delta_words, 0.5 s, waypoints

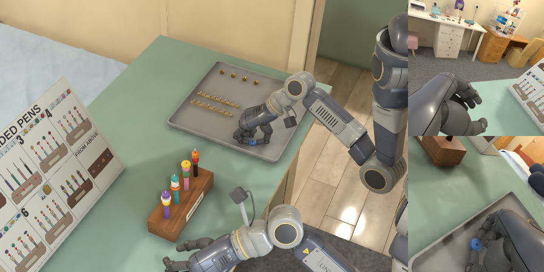R 135 1111 1105, 0 100 0, -100 0 4, 9, tips 17 29 106, 18 63 107, 6 44 73, -10 41 65, -22 39 59. L -59 952 628, -68 57 46, 56 0 83, 25, tips 15 -27 124, 21 -66 125, 4 -67 125, -12 -67 122, -27 -69 109. Base. Camera 1111, 0 70 72, 100 0 0

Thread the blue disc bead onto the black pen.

R left 1 up 21 near 1 tipaway 0 close 9t501504499i500496500m500500494r500500495l501500496 L right 0 tipaway 0 open 1t500500500i500499500m500500500r500500500l500500500 B500500500
